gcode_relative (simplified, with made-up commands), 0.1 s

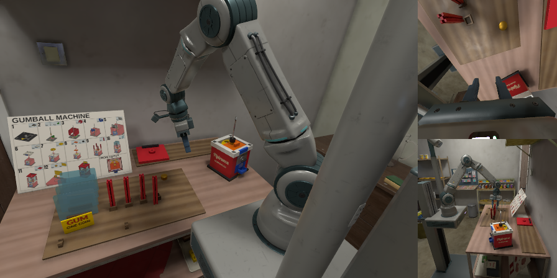R 493 106 214, -11 -25 -96, 96 -27 -4, 37. Base. Camera -167 377 615, 78 -43 -45, -44 -89 9

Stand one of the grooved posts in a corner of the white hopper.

G91 G1 X-8.9 Y25.9 Z-2.8 A2.5 B-0.9 C1.6 S37.3
